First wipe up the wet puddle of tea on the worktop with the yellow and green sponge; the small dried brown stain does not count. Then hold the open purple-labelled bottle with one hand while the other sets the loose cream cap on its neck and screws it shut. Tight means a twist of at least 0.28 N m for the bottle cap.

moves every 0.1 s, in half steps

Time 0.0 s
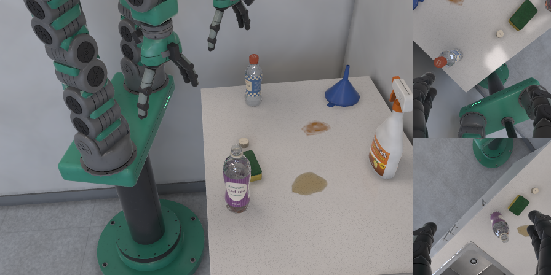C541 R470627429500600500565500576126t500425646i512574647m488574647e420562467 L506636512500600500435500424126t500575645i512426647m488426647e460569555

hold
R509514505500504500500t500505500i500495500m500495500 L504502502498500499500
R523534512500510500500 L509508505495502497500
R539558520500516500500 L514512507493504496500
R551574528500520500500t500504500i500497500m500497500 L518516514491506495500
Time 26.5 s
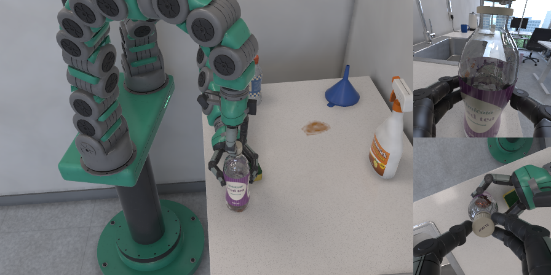C541 R505659421500600500527500596022t500480645i512520647m488519647e451577450 L507688422516526405401500483051t500538645i512471646m488470646e497633540

R500500500500508500500t500531483i500476489m500475489
R499498502500546500500t500531483i500475489m500475489
R497498501500588500500m500474489e511494523
R497500501500608500500
R499500502500612500500
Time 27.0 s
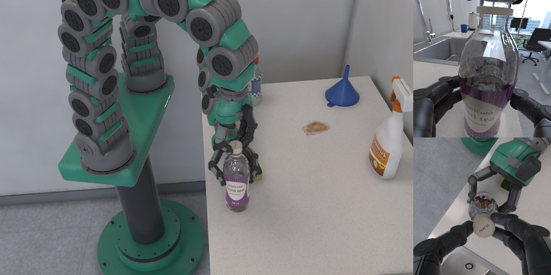C541 R505659422500600500573500569021t500482644i512520646m488519646e453576454 L507688422516526405401499483051t500538645i512471646m488470646e497633540

R499498502500612500500 L500500500
R499498502500612500500
R499500502500612500500
R499500502500610500500
R501498503500612500500
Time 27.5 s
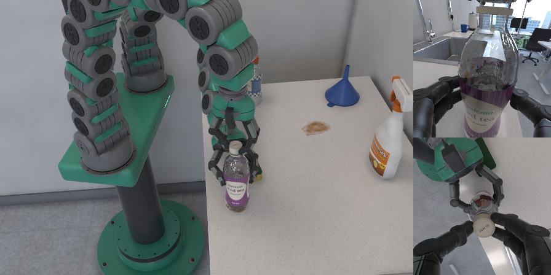C541 R505660422500600500593500463021t500482644i512520646m488519646e456576460 L507688422516526405401499483051t500538645i512471646m488470646e497633540

R501498503500612500500
R502500501500612500500
R504500502502612501500
R504500502502612501500
R502500501500612500500e520514522
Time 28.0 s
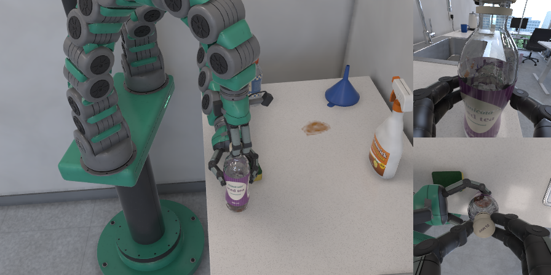C541 R505660423500600500515500401021t500482644i512520646m488519646e460578465 L507688422516526405401499483051t500538645i512471646m488470646e497633540

R502500501500612500500
R503500499500612500500
R503498499500612500500
R503500499500612500500
R501500498501612498500
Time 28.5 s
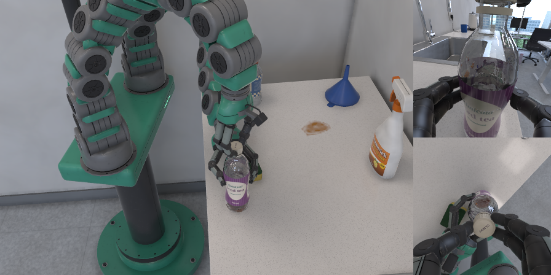C541 R506660422500600499423499437020t500482644i512520646m488519646e464581469 L507688422516526405401499483051t500538645i512471646m488470646e497633540

R501500498501612498500
R502500496500612500500
R502500496502604501500
R501500498500568500500
R500500500500526500500
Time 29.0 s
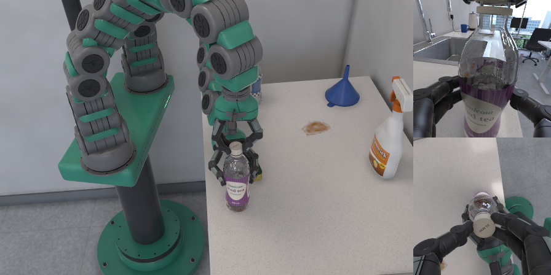C541 R506660422500600499401500513020t500482644i512520646m488519646e466584470 L507688422516526405401499483051t500538645i512471646m488470646e497633540

hold
hold
Rt500523489i500481493m500480492
Rt500508497i500493498m500493498
Rt500499500i500501500m500501500
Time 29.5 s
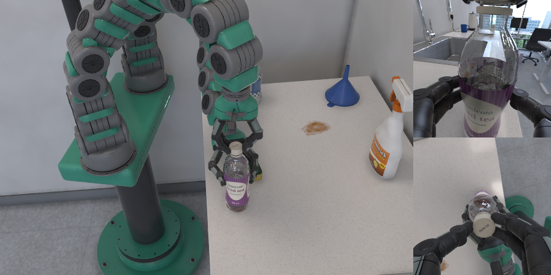C541 R506660422500600500401500513021t500481644i512520646m488519646e466584470 L507688422516526405401499483051t500538645i512471646m488470646e497633540

Rt500499500i500501500m500501500
Rt500499500i500501500m500501500
Rt500498500i500502500m500502500
Rt500494500i500505500m500505500
Rt500493501i500506500m500506500
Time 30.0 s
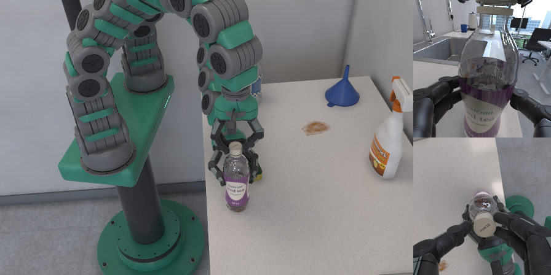C541 R506660422500600500401500513031t500476645i512525647m488524647e466584470 L507688422516526405401499483051t500538645i512471646m488470646e497633540

hold
Ri500501500m500502500
R499500502500492500500t500499500
R499500502500454500500
R499500502500414500500
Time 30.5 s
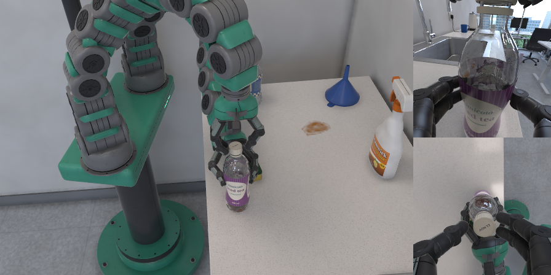C541 R506660422500600500400500491038t500472646i512527647m488527647e466583470 L507688422516526405401500483051t500538645i512471646m488470646e497633540

R499500502500392500500
R499500502500388500500e491492495
R499500502500388500500e493492496
R497498501500388500500e488488494
R497498501500388500500e487488491
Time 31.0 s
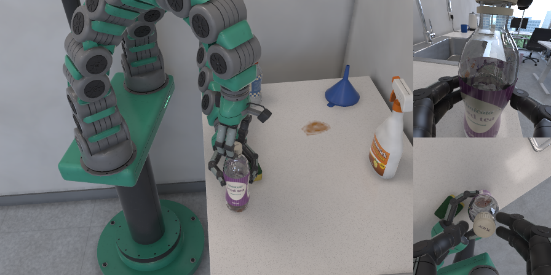C541 R505660423500600500457500410038t500472646i512527647m488527647e463581468 L507688422516526405401500483051t500538645i512471646m488470646e497633540

R497498501500388500500
R497500501500388500500
R496500498500388500500
R496500498500388500500
R499500497500388500500
